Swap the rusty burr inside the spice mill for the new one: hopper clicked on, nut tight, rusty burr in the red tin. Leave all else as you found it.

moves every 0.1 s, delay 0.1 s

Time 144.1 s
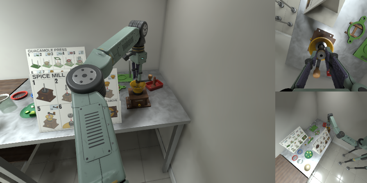C537 R501583401499600500449500586024e464547322 E493537

R500501500500535499500
R500501500500548499500
R500501500500554500500
R500501500500557500500
R500501500500558500500
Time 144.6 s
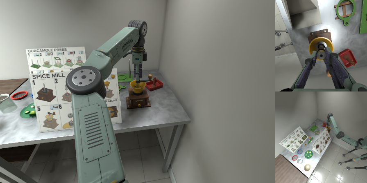C537 R501583401500600500518500598024e464548323 E493537

R500501500500559500500e500508503
R500501499500558500500
R500501499500558500500
R500501499500558500500
R500501499499558500500
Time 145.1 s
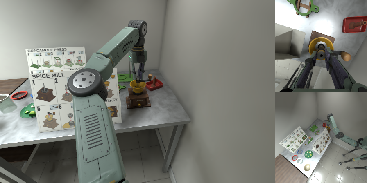C537 R501583401500600501594500534024e464551324 E493537

R500501499499558500500
R500501499500558500500
R500501499500558500500
R500501499500559500500
R500501499500558500500
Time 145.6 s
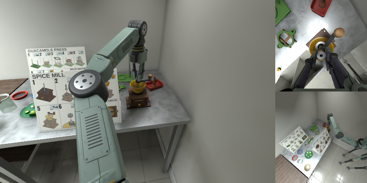C537 R501583402501600500577500436024e464552324 E493537

R500501499500558500500
R500501500500558501500
R500501500500558501500e500495498
R499501500500558500500
R499501500500559500500
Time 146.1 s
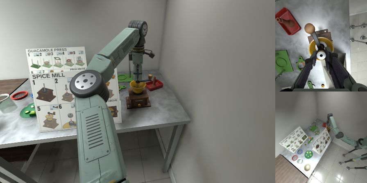C537 R501584402500600500483500401024e465552325 E493537

R499501500500558500500
R500501500500559500500
R500501500500558500500
R500501500501558500500
R500501501501556500500
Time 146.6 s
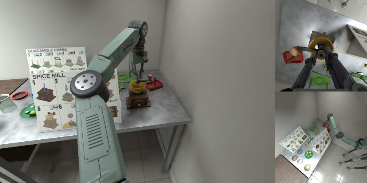C537 R501584401500600499406500465024e465553325 E493537

R500501501500546500500
R500501501500532500500
R500501501500518499500
hold
hold
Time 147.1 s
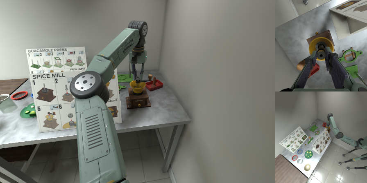C536 R501584401500600500403500526024e464553325 E493537

hold
R500500500500500500500
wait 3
R500500500500500500510
hold
hold
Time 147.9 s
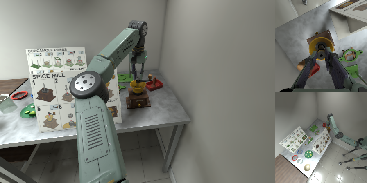C537 R501584401500600500403500526026e464553325 E493537

hold
R500500501500492500500
R500501501500472500500
R500501501500454500500
R500500501500445500500
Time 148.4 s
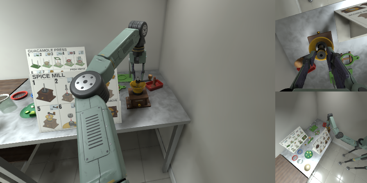C537 R501584401500600500400500501034e464553325 E493537

R500499500500442500500
R500500500500441500500
R499500500500442500500
R499500500500442500500
R500500500500442500500
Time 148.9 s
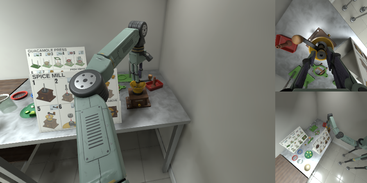C537 R501584402500600500447500415034e464552324 E493537

R500500500500442500500
R500500500500443500500
R500500500500442500500
R500500500500442500500
R500499500500442500500
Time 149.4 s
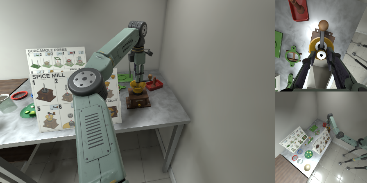C537 R501584401500600500547500412034e464550324 E493537

R500499500500441500500
R500500500500442500500
R500500499500443500500
R500500500500442500500
R500500500500441500500
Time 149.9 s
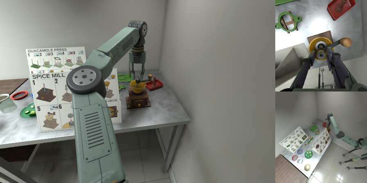C537 R501584401500600500600500496034e464548323 E493537

R500500500500441500500
R500499499500442500500
R500500499500442500500
R500500500500442500500
R500500500499441500500e502499500
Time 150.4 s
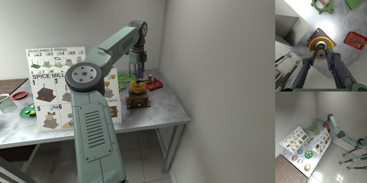C537 R501584401500600500554500584034e464545322 E493537

R500499500500441500500
R500500500500443500500
R500500500500446500500
R500500500500454500500
R500500500500466500500
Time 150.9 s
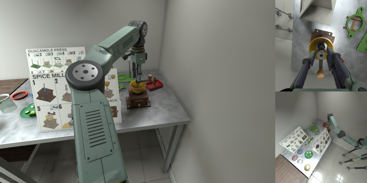C537 R501584401500600500457500590034e465543321 E493537

R500500500500483500500
R500500500
hold
R500500500500500500480
hold
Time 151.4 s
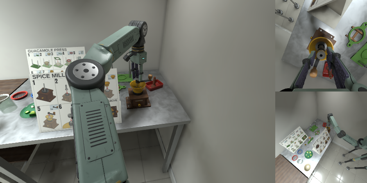C537 R501584401500600500438500579034e465542321 E493537

hold
hold
hold
hold
hold
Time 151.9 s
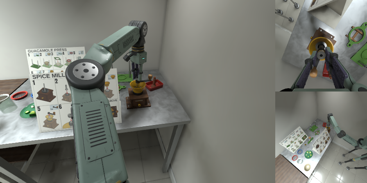C537 R501584401500600500438500578024e465542321 E493537

hold
R500500500500508500500
R500500500500528500500
R500500500500546500500
R500500500500556500500
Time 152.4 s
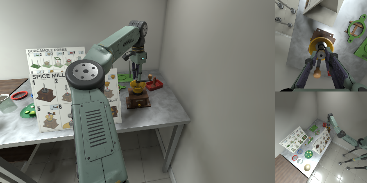C537 R501584401500600500460500592024e465543321 E493537

R500500500500557500500
R500500500500558499500
R500500500500559500500
R500500500500559500500
R500500500500558500500
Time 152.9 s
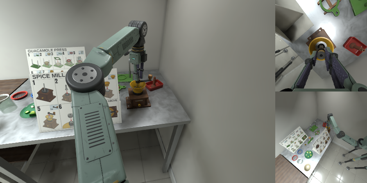C537 R501584401500600500558500581024e464546322 E493537

R500500500500558500500
R500500500500559500500
R499500500500559500500
R499500500500558500500
R499500500500557500500
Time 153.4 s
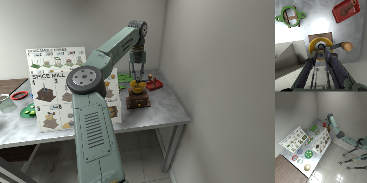C537 R501584401500600500600500491024e464548323 E493537

R499500500500558500500
R499500500500558500500
R499500500500558500500
R499500500500557500500
R499500500500558500500
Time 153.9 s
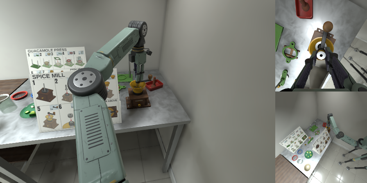C537 R501584401500600500542500409024e464550323 E493537

R499500500500558500500
R499500500500559500500
R499500500500557500500
R499500500500558500500
R499500500500559500500
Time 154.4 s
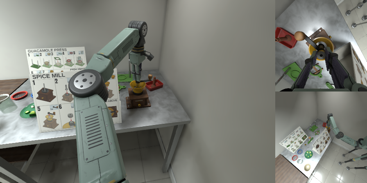C537 R501584401500600500443500418024e464552324 E493537

R499500500500558500500
R499500500500559500500
R499500500500556500500
R499500500500546500500
R500500500500534500500
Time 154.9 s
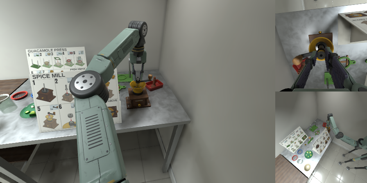C537 R501584401500600500400500504024e464553325 E493537

R500500501500518500500
hold
hold
R499500500500500500510
hold
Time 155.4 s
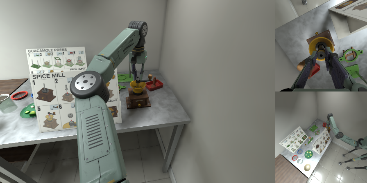C537 R501584401500600499404500527024e464553325 E493537

hold
hold
R501500500500498500500
R501500500500482500500
R500500501500461500500
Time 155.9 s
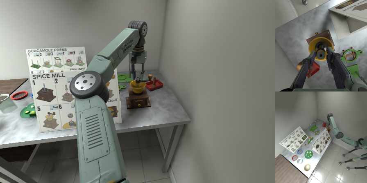C537 R501584401500600499403500525034e464553325 E493537

R500500501500447500500
R500500500500443500500
R500500500500442500500
R500500500500441500500
R500500500500441500500
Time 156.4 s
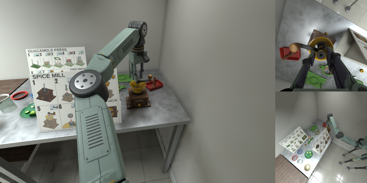C537 R501584401500600499424500435034e464552324 E493537

R500500500500442500500
R500500500500442500500e500500501
R500500500500442500500
R500500500500441500500
R499500500500442501500
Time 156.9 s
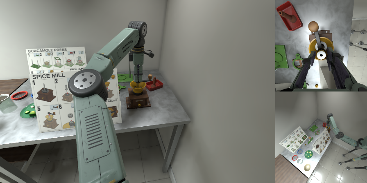C537 R501584401500600500518500402034e464551324 E493537

R500500500500442500500
R500500500500442500500
R500500499500442500500
R500499499500442500500
R500500500500443500500
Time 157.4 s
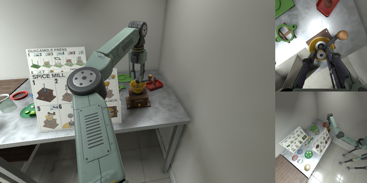C537 R501584401500600500594500466034e464549323 E493537

R500500500500442500500
R500500500500441500500
R500500500500441500500
R500500500500441500500
R500500500500441500500
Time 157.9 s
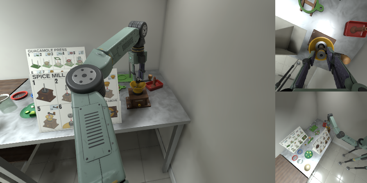C537 R501584401500600500577500563034e464547322 E493537

R500500499500442500500
R500500500500441500500
R500500500500442500500
R500500500500443500500
R500500500500449500500
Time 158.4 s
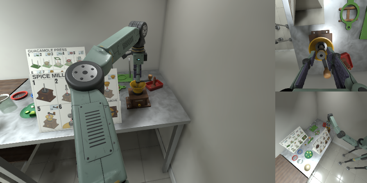C537 R501584401500600500484500599034e465544321 E493537

R500499500500458500500
R500499500500474499500
R500500500500490500500
R500501500500498500500
R500500500500500500480
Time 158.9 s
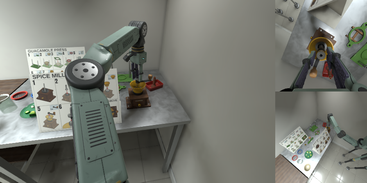C537 R501584401500600500438500578034e465542320 E493537

R500500500
hold
hold
hold
hold
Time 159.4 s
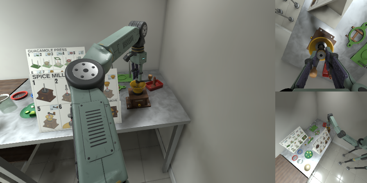C537 R501584401500600500437500578024e465542320 E493537

hold
hold
R500500500500501500500
R500500500500517500500
R500500500500538500500
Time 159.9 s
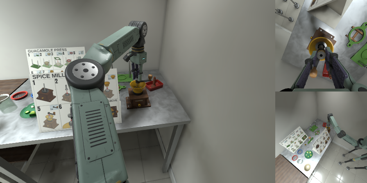C537 R501584401500600500439500580024e465542320 E493537

R500500500500552500500
R500500500500556500500
R500500499500558500500
R500500499500559500500
R500500499500559500500
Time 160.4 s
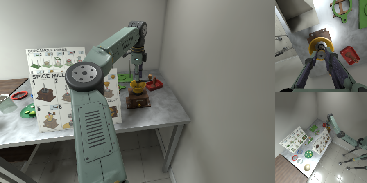C537 R501584401500600500529500596024e464544321 E493537

R500500499500558500500
R500500499500558500500
R499500499500559500500
R499500499499559500500
R499500499499558500500
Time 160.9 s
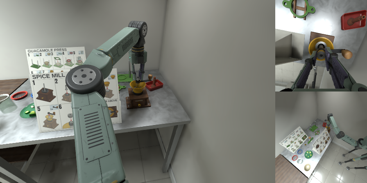C537 R501584401500600500597500523024e464547322 E493537

R499500499500558500500
R499500499500558500500
R499500499500558500500
R499500499500558500500
R499500499500559500500
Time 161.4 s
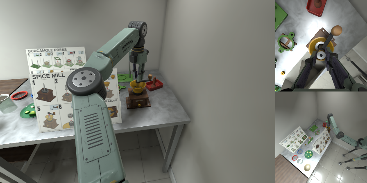C537 R501584401501600500569500427024e464549323 E493537

R499500500500558501500
R499500500500559501500
R499500500500559500500
R499500500500558500500
R499500500500558500500
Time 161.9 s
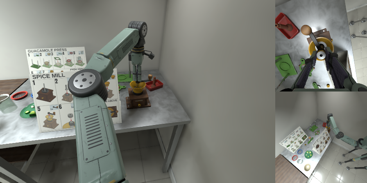C537 R501584401501600500471500404024e464551324 E493537

R499501500500558500500
R499501500500558500500
R499501500500559500500
R499501500500558500500
R499501500501550500500
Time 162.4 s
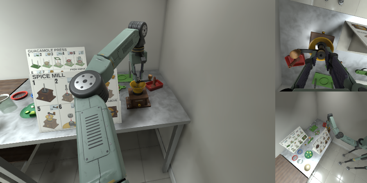C537 R501584401500600499403500476024e464553324 E493537

R500501500500542500500
R500501500500526500500
R500500500500510500500
R499500500500502500500
hold
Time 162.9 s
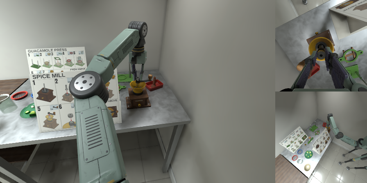C537 R501584401500600500404500526024e464553325 E493537

hold
R500500500500500500510
hold
hold
hold
R500500500500498500500
